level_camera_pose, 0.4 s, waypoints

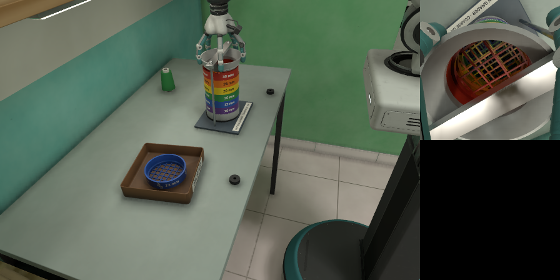R 14 422 1021, 0 100 0, -94 0 34, 138, tips 0 -78 147, 89 -29 145, 45 62 147, -44 62 147, -89 -29 145. Camera 671, -4 61 79, 100 6 0
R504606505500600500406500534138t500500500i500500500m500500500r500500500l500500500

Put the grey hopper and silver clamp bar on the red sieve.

R503605506500600500406500534123t500519502i501500500m489485502r512487502
